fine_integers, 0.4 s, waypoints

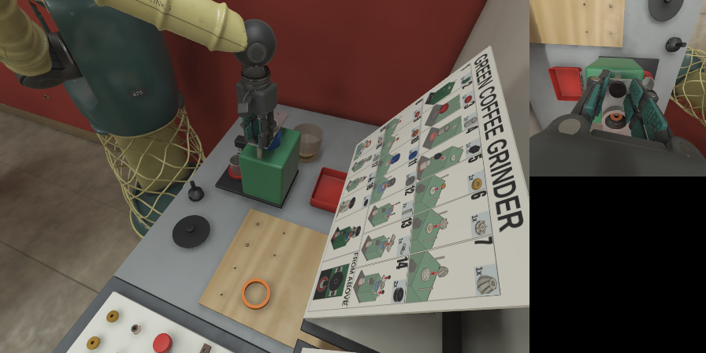R 652 198 1028, 0 1 -100, -94 -33 0, 34. Camera 1130 -86 1491, -56 35 -75, 55 84 -2
65221,19794,102806,-25604,18118,89,3370

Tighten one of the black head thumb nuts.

65168,19809,103993,-27704,14719,-52,3373
